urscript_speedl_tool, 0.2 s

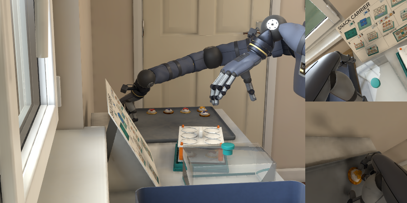R -112 619 2005, 0 100 0, -72 -1 70, 35, tips 15 12 111, 15 81 112, 6 44 75, -10 40 66, -21 39 60. L 226 359 1381, 0 100 0, 97 0 22, 96, tips 15 12 123, 21 -106 124, 4 -106 125, -13 -107 122, -28 -104 102. Base. Camera 1411, 0 26 97, 100 0 0

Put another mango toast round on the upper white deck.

speedl(in_tool([-0.002, 0.039, -0.002, 0.00, 0.00, 0.00]), a=5) # right
rq_move(161) # right
set_thumb([0.000, 0.000, 0.000]) # right
set_index([0.000, 0.000, 0.000]) # right
set_middle([0.000, 0.000, 0.000]) # right
set_ring([0.000, 0.000, 0.000]) # right
set_little([0.000, 0.000, 0.000]) # right
speedl(in_tool([0.000, 0.000, 0.000, 0.00, 0.00, 0.00]), a=5) # left
rq_move(0) # left
set_thumb([0.000, 0.000, 0.000]) # left
set_index([0.000, 0.000, 0.000]) # left
set_middle([0.000, 0.000, 0.000]) # left
set_ring([0.000, 0.000, 0.000]) # left
set_little([0.000, 0.000, 0.000]) # left
set_base([0.000, 0.000, 0.00])
